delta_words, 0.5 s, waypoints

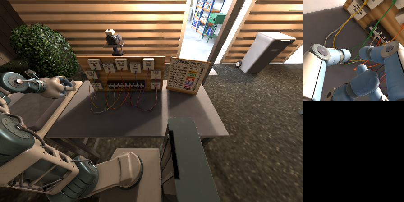R -490 402 454, 0 71 70, 100 0 0, 21, tips 0 -20 158, 27 0 157, 0 20 157, 24 0 99. Base. Head -90 48. Camera 727, 0 74 67, 100 0 0

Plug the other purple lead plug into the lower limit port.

R left 13 near 3 tipaway 0 close 1t500499500i500500500m500500500r500500500 B500500500 E501500
